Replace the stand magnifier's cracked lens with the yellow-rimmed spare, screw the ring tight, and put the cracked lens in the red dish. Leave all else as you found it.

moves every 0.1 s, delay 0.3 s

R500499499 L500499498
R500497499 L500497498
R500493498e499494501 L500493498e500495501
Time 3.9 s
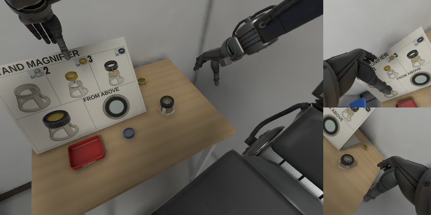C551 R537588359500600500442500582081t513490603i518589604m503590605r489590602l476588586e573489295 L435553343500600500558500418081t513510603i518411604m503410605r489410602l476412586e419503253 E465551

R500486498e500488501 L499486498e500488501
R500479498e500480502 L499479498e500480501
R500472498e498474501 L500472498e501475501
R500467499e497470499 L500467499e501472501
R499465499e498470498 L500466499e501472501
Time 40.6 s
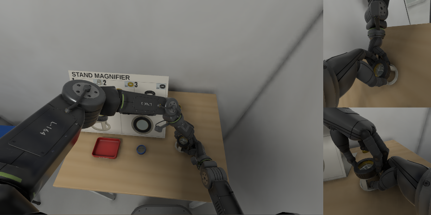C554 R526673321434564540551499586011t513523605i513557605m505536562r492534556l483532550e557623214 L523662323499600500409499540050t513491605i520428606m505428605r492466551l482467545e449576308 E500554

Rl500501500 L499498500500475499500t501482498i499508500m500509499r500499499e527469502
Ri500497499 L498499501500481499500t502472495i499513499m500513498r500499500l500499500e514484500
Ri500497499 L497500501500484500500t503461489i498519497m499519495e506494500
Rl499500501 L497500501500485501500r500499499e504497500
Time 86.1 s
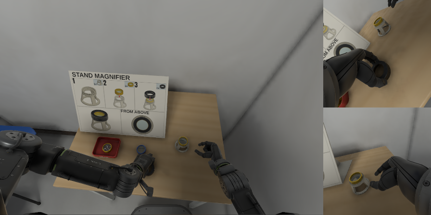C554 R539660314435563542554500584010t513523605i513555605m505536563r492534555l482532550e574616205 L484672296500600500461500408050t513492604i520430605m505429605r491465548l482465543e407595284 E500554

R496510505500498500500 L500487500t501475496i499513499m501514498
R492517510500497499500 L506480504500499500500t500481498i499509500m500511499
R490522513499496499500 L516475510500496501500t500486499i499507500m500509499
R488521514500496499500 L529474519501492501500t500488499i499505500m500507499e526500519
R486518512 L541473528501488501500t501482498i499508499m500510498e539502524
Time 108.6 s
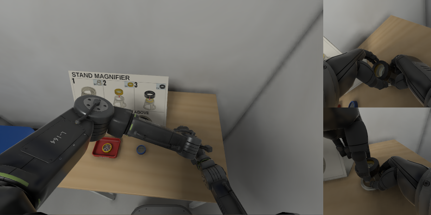C554 R526673321434564539550500586011t513523605i512556605m505536563r492534555l482533550e564623216 L523662323499600499502499400058t513496605i520426605m505425605r492466556l482467550e454585304 E500554

L499500499500512500500t502471495i499514499m500513497r500500497l500500498
L499499499500524500500t504457487i498521497m500520494l501500498
L499499499500536499500t504458487i498522497m500520494r500500497l501499498
L499499499500548499500i498523496m500522494l501499498e465492505
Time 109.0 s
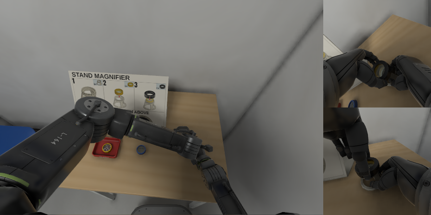C554 R526673321434564539550500586010t513523605i512556605m505536563r492534555l482533550e564623216 L523662323499600500499500400051t513493605i520429605m505430605r492466555l482467549e454586303 E500554

L498500499500556499500t501465490i498520497m500519495r500500498l500500498e463491504
Rt499500499 L498500500500559500500t500473494i499516498m500515497r500500498l500500498e465490503
L498500499500558499500t499481497i499512499m500511498r500500498l500500498e474486505
L499500499500554499500t498486499i499509500m500508499r500500498
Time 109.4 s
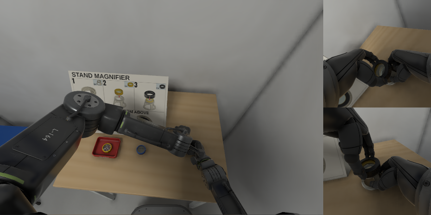C554 R526673321434564539550500586011t513523605i512556605m505536563r492534555l482533550e564623216 L523662323499600500456499410049t514491605i520428605m505430605r492466552l482466546e445583305 E500554

L499500499500550499500t498490499i499507500m501506499r500500498l500500498e509460515
Rt498503500 L499500499500546499500t498492500i500506500m501505500r500499498
L499500500500543499500t499488499i500509500m501508499l500499499
Rt499504500 L498499502500537499500t501480497i499513499m500512498r499499500
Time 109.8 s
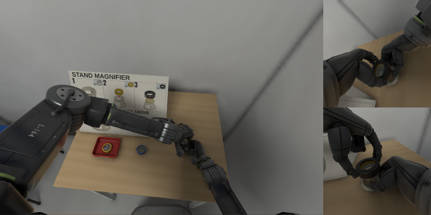C554 R526673321434564539550500586013t513521604i512556605m505536563r492534555l482533550e564623216 L523662323499600500416499446051t513492605i520428605m505429605r492466549l482466545e440579307 E500554

Rt499505499 L498498503500530499500t504467493i498518498m500518496r499499500e543464503
Rt499506499 L497498502500524500500t505461490i498521497m500521495e527483500
Rt499504499l500501501 L497499500500521501500t504464491i498520497m500519495r500499499
L496500498500523502500t503467492i498518497m500517496r500499499e510503499
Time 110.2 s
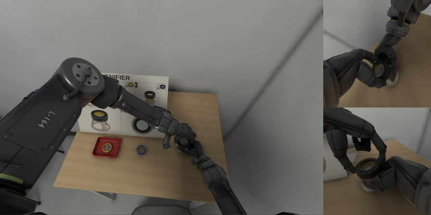C554 R526674321434564539550500586012t512522605i512556605m505536563r492534555l482533550e564623216 L523662323501600501400501493050t512492604i520429605m505430605r491465548l482465543e454561312 E500554

L498500498500529501500t502472494i499515498m500514497e509509498
Rt500502500 L498500499500537501500t501477497i499513499m500512498l500500499e507515496
L498500499500544501500t501483498i499510499m500509498e508524494
L498500500500548501500t501486499i499508500m500507499e512532491
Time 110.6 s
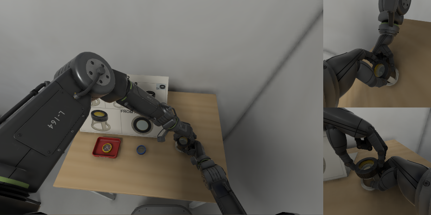C554 R526673321434564539550500586010t512524604i512556605m505536563r492534555l482533550e564623215 L523662323501600501401501514050t513492605i520429605m505430605r491464547l482465543e458559311 E500554

Rl499499500 L497500500500550501500t500488499i499507500m501506499e517536487
L497500500500546501500t501484499i499509500m501508499e522535484
L496500499500537501500t501475496i499513499m500512498l500500501
Rt499501500l500500499 L497500498500525501500t501485499i500508500m500507499e517521488
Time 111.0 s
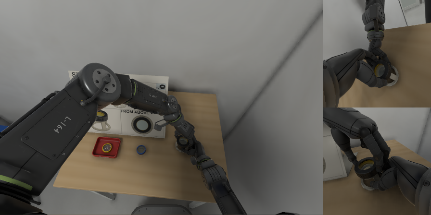C554 R526673321434564539550500586010t513524604i512556605m505536563r492534555l482533551e564623215 L523662323501600500419501558051t513493605i520429605m505430605r491464547l482465542e460565310 E500554

L497500498500514501500t500499500i500501500m500501500l500500499
L498501499t500501500i500499500m500499500l500500499
Lt500502500i500498500m500498500
Rl501500500 Lt501502500i500498500m500498500
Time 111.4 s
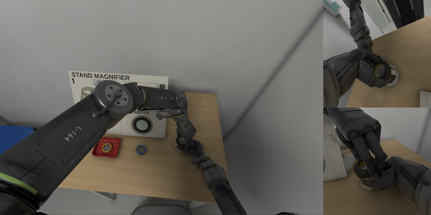C554 R526673321434564539550500586010t513524605i512556605m505536563r492534555l481533550e563623215 L522662323501600500447501585051t512493605i520429606m505430605r491464547l481465543e466575306 E500554

Lt501503500i500497500m500498500
Rt499500499 Lt501505500i500494500m501493500r500500501l501501502
Lt500504500i500496500m501493500r500502505l501501504
Rt500499500 Lm501496500r500501504
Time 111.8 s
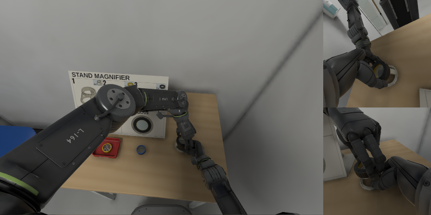C554 R526673321434564539550500586009t512524605i512556605m505536563r492534555l482533550e564623215 L522662323500600499450501587057t512496605i520426606m504427605r491464547l481465542e468577304 E500554

L499499499501496500500l500501505
Rt500498501 L499499499500490500500m500501500r500502503e485500504
Rt501498500 L499499498500478500500r500502503l500501503e468501507
Rt501499500 L499499499500464500500e454502509
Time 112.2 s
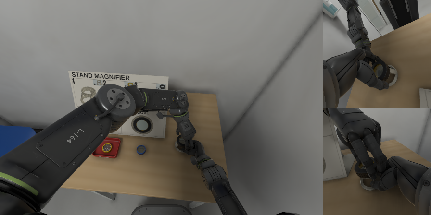C554 R526673321434564539550500587009t512524604i512556605m505536563r492534555l482533550e564623215 L522662323500600500450500587066t513500605i520422606m505421605r491465551l482466546e468577304 E500554

L499498499501453499500r500500501l501500501
Rl500500501 L500497500501447499500r500499501
L500497499500447498500
L501498499500448498500r500499501
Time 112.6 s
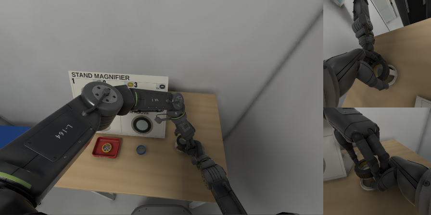C554 R526673321433564539550500587010t513523604i512556605m505536563r492534555l482533550e564623215 L522662323499600500430499571066t513500604i520422606m505422605r492467554l482468550e460577306 E500554

L500499498499454499500
L500499498499461499500
L499498498499467499500
L499498500500468499500e524473502
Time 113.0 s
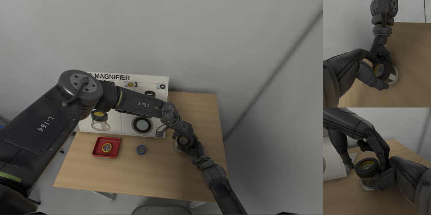C554 R526673321434564539550500586010t513523604i512556605m505536563r492534555l482533550e564623215 L523662323499600501402499521066t513500604i520422606m505422605r492466555l482467550e449571310 E500554

L499498501501464499500e519480500
L498500501501457501500e513491499
L497501501501451502500e503505499
L497501500500445502500e492522498
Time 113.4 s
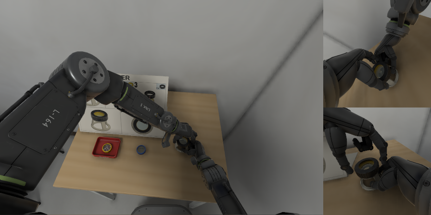C554 R526673321434564539550500586010t513523604i512556605m505536563r492534555l482533550e564623215 L523661323502600499402502478066t513500604i520422606m505422605r492466555l482467550e456558312 E500554

Rl500500499 L498501499500439502500e482544494
L498500498499435501500e480563487
L497500497499435501500e486570480
L495500498499441501500
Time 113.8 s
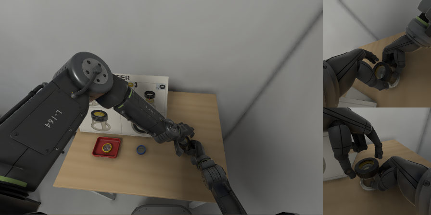C554 R526673321434564539550500586010t513523604i512556605m505536563r492534555l482533550e564623216 L523661324502600501424502435066t513500604i520422606m505422605r492466555l482467550e457560311 E500554

L496501498500454501500e507544481
L498501499500467501500t500496500i500502500m500504500e509531484
Lt500490500i500508500m500509500
Rl500501501 Lt500497500i500501500m500501500
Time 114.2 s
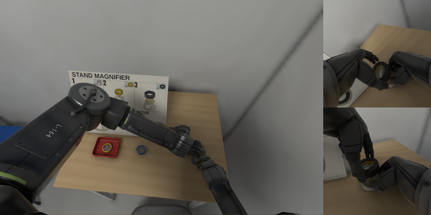C554 R526673321434564539550500587010t513523604i512556605m505536563r492534555l482533550e564623216 L523661323500600500488499401066t513500604i520422606m505422605r492466555l482467550e453581306 E500554

L500499500501498500500t501485500i499507500m500506499r500500499l500500499
L500499500501502500500t502471495i499513499m500513497r500500497l500500498
L500499500501508500500t503457488i499521497m499521495
L499500500501516499500r500500498l501500498
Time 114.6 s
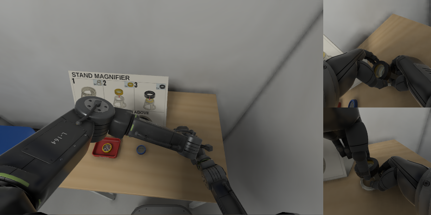C554 R526673321434564539550500586010t513524604i512556605m505536563r492534555l482533550e564623216 L522662323499600499503499400055t513494605i520427606m505427605r492466555l482467550e454586303 E500554

Rt498498501 L499499499500529499500t503458486i498523496m500523494r500500498l501499498
Rl500499500 L498500499500541500500t503460487i498522496m500522494r500500498e471489507
L499499499500552500500t502466491i498518498m500518496r500500498l500500498e464492505
L498499499500558500500t501475495i498513499m500513498r500500498l500500498e463490504
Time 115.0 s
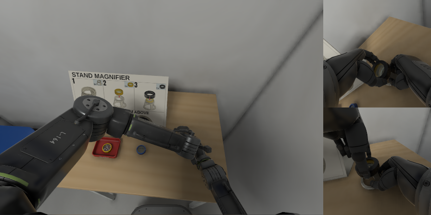C554 R526673321434564539550500586010t514524604i512556605m505536563r492534555l482533550e563623216 L523662323499600500493500400050t513491605i521428606m504428605r492466552l482467548e453586304 E500554

L498499499500559499500t500482497i498510499m501510498r500500498e469488504
L498499498500557499500t499487498i499507499m501507499r500499498l500500498
Rt497500499 L499500498500552499500t499491499i499506500m501506500l500499498
L499499499500548499500r500499499
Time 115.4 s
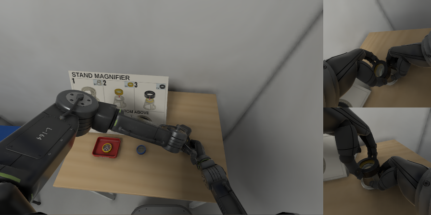C554 R526673321433564539550500586011t514523605i512556605m505536563r492534555l482533550e564623216 L523662323499600500442499418051t513491605i520428605m504428605r492466550l482467545e444582305 E500554

Rt497501499 L500499499499545499500t499485499i499510500m501510499r500499499
L499499501500542499500t501474496i499515499m500515497
Rt497502500 L499498502500536499500t503462490i499520497m500521495e549458506
Rt497503500 L498498502500531500500t504459488i499521497m500521495r499499500e536475501
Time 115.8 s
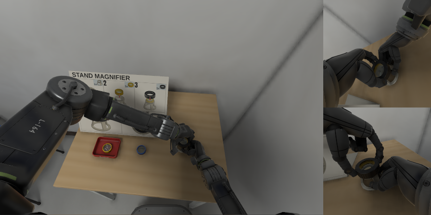C554 R526674321434564539550500586012t513521604i512556605m505536563r492534555l482533550e564623216 L523662323499600501407500463052t513492604i519427605m505427605r492465548l482466543e442574309 E500554

L497498500499530501500t503460488l500499500e522492499
L496499499499533502500t503463489i498519497m500519495r500499499e516503498
L497499499500537502500t502469492i498516498m500516496e511512497
Rl500501500 L498500498500543501500t501476496i498512499m500513498e510519494
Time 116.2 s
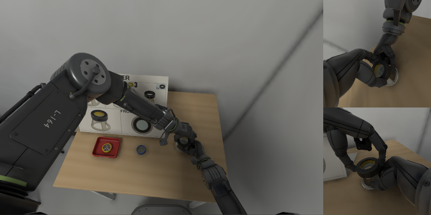C554 R526673321433564539550500586010t513524604i512556605m505536563r492534555l482533550e563623216 L523662323502600501400502502050t513492605i520429605m506429605r491464548l482466543e455560312 E500554

L498499499500547501500t501482498i499509500m500510499e510528492
L497500499500549501500t500487499i499507500m500508499e515534489
L497500499500548501500t500490499i500505500m500506499e520536485
Rt496500499 L496500499500540501500t500488499i500506500m500507499
